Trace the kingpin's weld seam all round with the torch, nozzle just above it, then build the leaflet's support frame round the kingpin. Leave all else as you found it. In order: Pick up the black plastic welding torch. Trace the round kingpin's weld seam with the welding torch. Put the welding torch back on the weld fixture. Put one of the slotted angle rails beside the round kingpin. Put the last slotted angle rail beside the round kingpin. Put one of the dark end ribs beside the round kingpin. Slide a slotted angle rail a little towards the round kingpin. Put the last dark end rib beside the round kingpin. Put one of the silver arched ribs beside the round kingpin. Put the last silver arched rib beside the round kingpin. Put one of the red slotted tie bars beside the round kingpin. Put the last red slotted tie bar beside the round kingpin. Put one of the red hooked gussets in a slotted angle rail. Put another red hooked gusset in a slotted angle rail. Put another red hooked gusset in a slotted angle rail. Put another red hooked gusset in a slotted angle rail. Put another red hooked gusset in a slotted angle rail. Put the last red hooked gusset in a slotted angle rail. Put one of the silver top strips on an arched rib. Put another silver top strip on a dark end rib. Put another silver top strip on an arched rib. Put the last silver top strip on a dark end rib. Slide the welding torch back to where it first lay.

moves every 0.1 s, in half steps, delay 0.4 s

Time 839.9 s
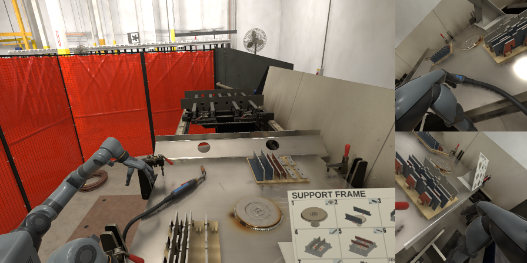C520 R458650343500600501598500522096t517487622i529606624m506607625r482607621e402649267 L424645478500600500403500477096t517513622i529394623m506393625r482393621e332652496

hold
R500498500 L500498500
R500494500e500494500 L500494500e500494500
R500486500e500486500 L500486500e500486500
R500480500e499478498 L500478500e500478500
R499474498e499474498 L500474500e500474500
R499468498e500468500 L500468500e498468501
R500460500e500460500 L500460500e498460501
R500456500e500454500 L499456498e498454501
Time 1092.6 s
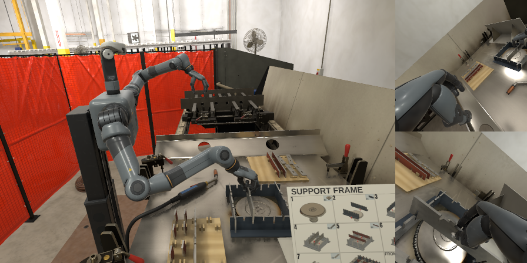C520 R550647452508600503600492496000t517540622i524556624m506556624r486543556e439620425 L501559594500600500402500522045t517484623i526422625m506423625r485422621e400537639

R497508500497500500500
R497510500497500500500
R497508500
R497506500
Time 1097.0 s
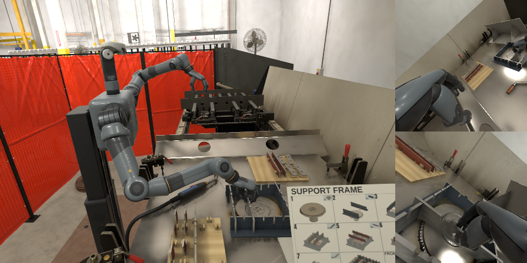C520 R550661453509600501600491497007t516536623i525560625m506559624r486543556e436623427 L501559594500600500402500522045t517484623i526422625m506423625r485422621e400537639

R499470498t501499501r500499505
R500450497r500500504
R499436496
R484438487501500502500m500501500
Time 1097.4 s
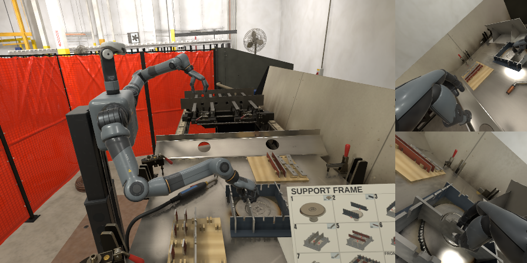C520 R550661452509600501600491497011t516533623i525561625m506561624r487541560e436623427 L501559594500600500402500522045t517484623i526422625m506423625r485422621e400537639

R463448471500500503500r500500501
R439466452500500503500
R422484438501498504500
R414496432500498506500
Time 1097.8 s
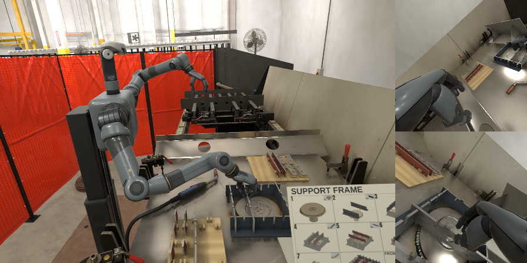C520 R550652452509600501600491498012t517532624i525562625m506561624r487540566e437621426 L501559594500600500402500522045t517484623i526422625m506423625r485422621e400537639

R412498430
R412500430500500506500
R412500430
R411500431500498506500
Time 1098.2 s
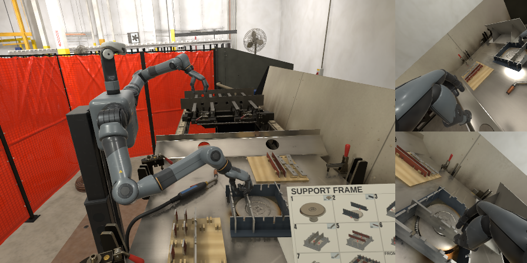C520 R538644443507600501600493498013t517532624i525562625m506562624r487540567e427620418 L501559594500600500402500522045t517484623i526422625m506423625r485422621e400537639

R411500431500498506500
R414498432500500506500
R414500432500500506500
R419504438
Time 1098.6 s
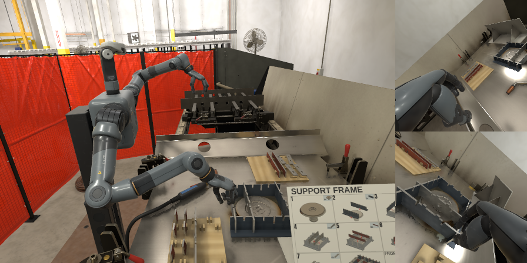C520 R519643429505600501600495499013t517532624i525562625m506562624r487540567e408616411 L501559594500600500402500522045t517484623i526422625m506423625r485422621e400537639

R433512449498500504500
R455522465
R479532484
R492528494
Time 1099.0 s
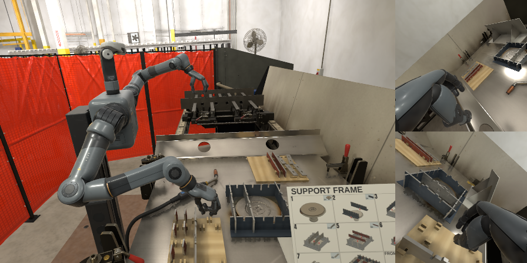C520 R501643414501600500600499500013t517532624i525562625m506562624r487540567e388610409 L501559594500600500402500522045t517484623i526422625m506423625r485422621e400537639

hold
hold
R500500500
hold
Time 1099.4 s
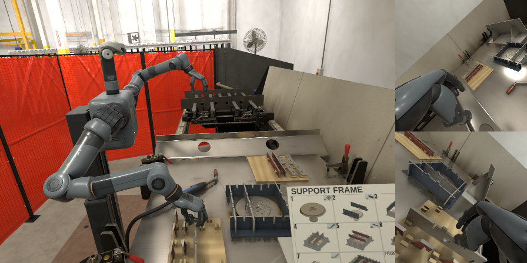C520 R490647406500600499600500500013t517532624i525562625m506562624r487540567e378606411 L501559594500600500402500522045t517484623i526422625m506423625r485422621e400537639

hold
hold
R502500499
hold
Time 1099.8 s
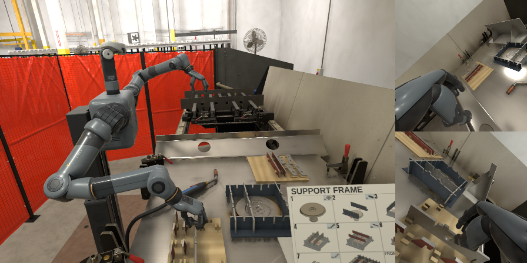C520 R490648406499600499600501500013t517532624i525562625m506562624r487540567e378607412 L501559594500600500402500522045t517484623i526422625m506423625r485422621e400537639

hold
R501512502500498500500
R503526503
R504532505
R501534504500500497500
R500532503
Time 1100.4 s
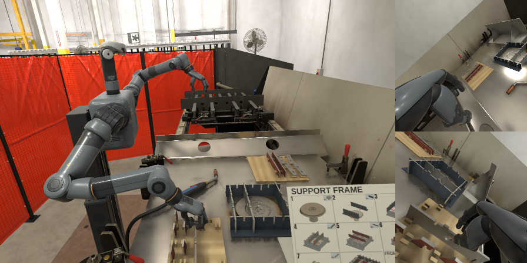C520 R490648406499600499600501500013t517532624i525562625m506562624r487540567e378607412 L501559594500600500402500522045t517484623i526422625m506423625r485422621e400537639

R498526501
R500514500
hold
hold
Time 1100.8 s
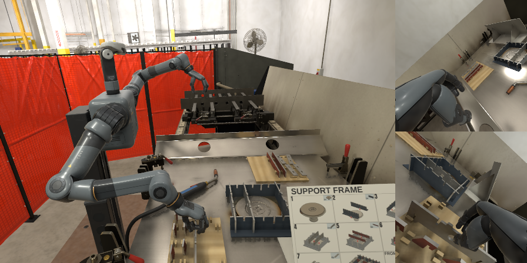C520 R491654406500600499600500501013t517532624i525562625m506562624r487540567e378609413 L501559594500600500402500522045t517484623i526422625m506423625r485422621e400537639

hold
Rt500506500i499494500m500496501
hold
Rt500506500i499493500m500495500
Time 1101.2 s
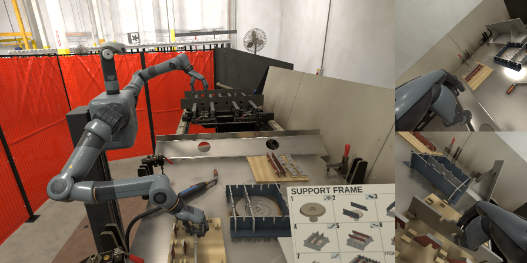C520 R491658406501600499600499501013t517532624i525562625m506562624r487540567e378610414 L501559594500600500402500522045t517484623i526422625m506423625r485422621e400537639

Rt500506499i499493499m500494499
Rt500500499i500498499m500494499
Rt500507498i500494498m500497499
R500492500t502519493i499490496m500494496r500500498
R499476498t504530487i499485494m500490493r500500497
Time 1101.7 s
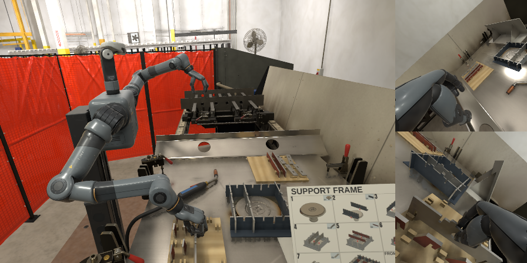C520 R491658406501600499600499501004t517537624i524557626m506558625r487540567e378610414 L501559594500600500402500522045t517484623i526422625m506423625r485422621e400537639

R499452498t504531486i499484493m500487493
R500430500i499483493m500487493r500500497
R500416500r500500497
R501412502t505529486
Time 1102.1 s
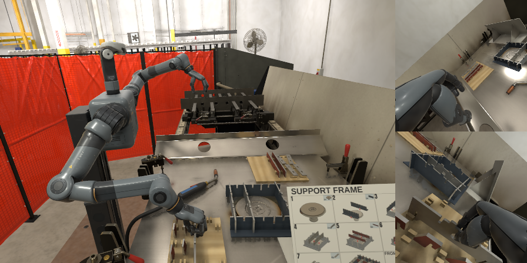C520 R491657406500600499600500501001t517538624i524555625m506556625r487540566e378609414 L501559594500600500402500522045t517484623i526422625m506423625r485422621e400537639

R520426512r500500497
R554450530
R584472544499502498500
R598488551r500501498
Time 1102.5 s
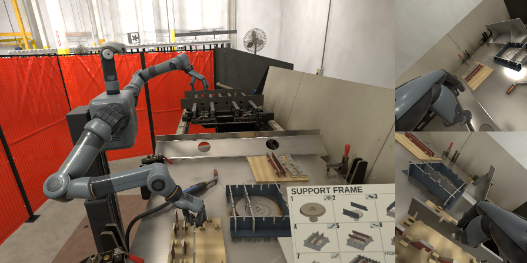C520 R491643406501600499600499501000t516539623i524555625m506556624r487540562e378606411 L501559594500600500402500522045t517484623i526422625m506423625r485422621e400537639

R598496554500502497500
R596496555
R593494555500502497500i499482492r500501498
R593494555499502496500
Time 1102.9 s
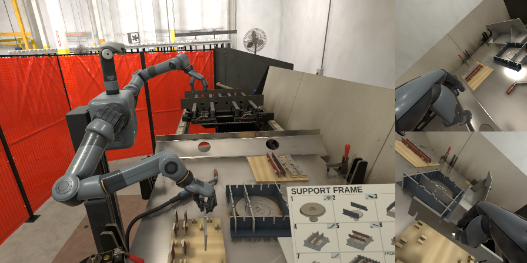C520 R503635413501600499600499500000t516539623i524555625m506556624r487540559e389606406 L501559594500600500402500522045t517484623i526422625m506423625r485422621e400537639

R595494556
R597494557499502496500
R597494557
R597496559
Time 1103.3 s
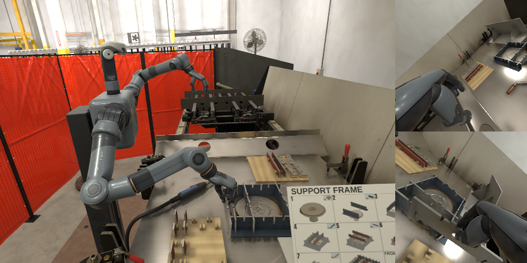C520 R524636424502600500600498499000t516539623i524555625m506556624r487542557e412609405 L501559594500600500402500522045t517484623i526422625m506423625r485422621e400537639

R595494556500502494500
R595494556
R588494554
R577494548499500496500
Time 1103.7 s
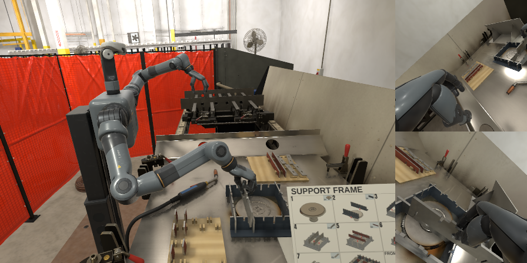C520 R545636436503600499600497497000t516539623i524555625m506556624r487542556e434611410 L501559594500600500402500522045t517484623i526422625m506423625r485422621e400537639

R557502536
R535514523
R516516513500500497500
hold
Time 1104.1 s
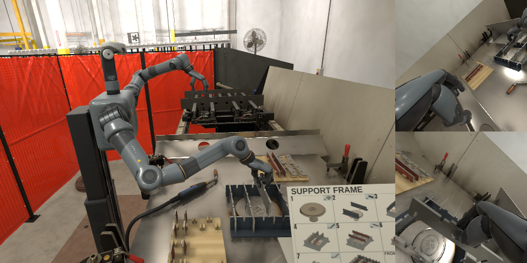C520 R565637447504600500600496495000t516539623i524555625m506556624r487542556e453609421 L501559594500600500402500522045t517484623i526422625m506423625r485422621e400537639

R497496503
hold
Rt506529486r500501500
hold
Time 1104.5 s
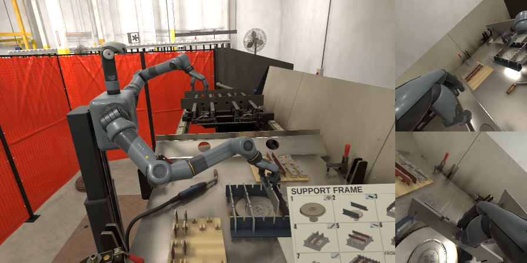C520 R572640451506600500600494495000t516539623i524555625m506556624r487542556e460608428 L501559594500600500402500522045t517484623i526422625m506423625r485422621e400537639

hold
R497494503
hold
hold
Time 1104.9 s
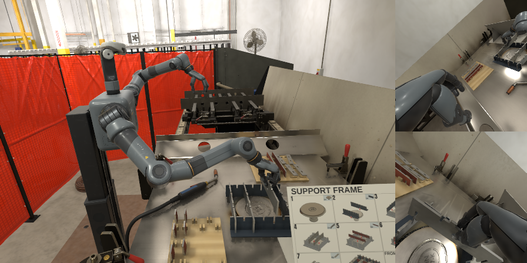C520 R572640451506600500600494495000t517539623i524555625m506556624r486543556e460608428 L501559594500600500402500522045t517484623i526422625m506423625r485422621e400537639

hold
R497500500502500496500
R497506500505500493500
R497512500505500493500
R499510498
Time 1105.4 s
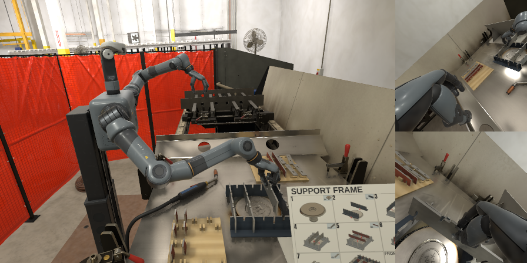C520 R572640451506600500600494495000t517539623i524555625m506556624r486543556e460608428 L501559594500600500402500522045t517484623i526422625m506423625r485422621e400537639

R497512500
R498512501
R498512501
R498510501
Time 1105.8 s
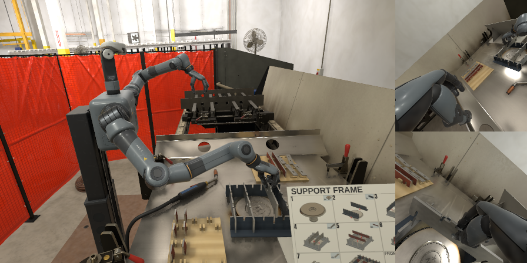C520 R572643451510599502599490495000t517539623i524555625m506556624r486543556e458610428 L501559594500600500402500522045t517484623i526422625m506423625r485422621e400537639

R498504501
hold
hold
hold
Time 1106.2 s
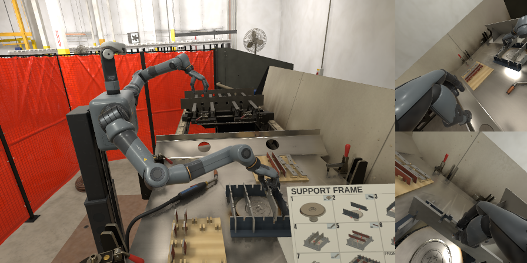C520 R572647451510599502599490495000t517539623i524555625m506555624r486543556e457611429 L501559594500600500402500522045t517484623i526422625m506423625r485422621e400537639

hold
hold
R496492498
hold
